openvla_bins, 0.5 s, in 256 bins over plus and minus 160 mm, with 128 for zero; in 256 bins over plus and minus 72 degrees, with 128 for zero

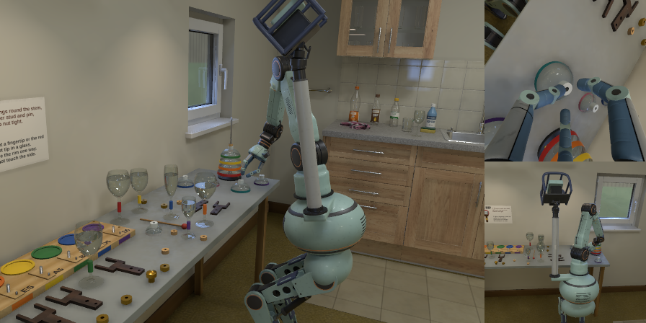R 20 59 1937, -51 86 -9, -86 -50 13, 37, tips 0 -8 147, 25 14 147, -37 21 146. Base. Camera 611, 4 -97 -24

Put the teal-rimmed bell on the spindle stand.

114 148 124 128 128 128 67 128 128 128 128 128 128 128 128 128 128 128 128
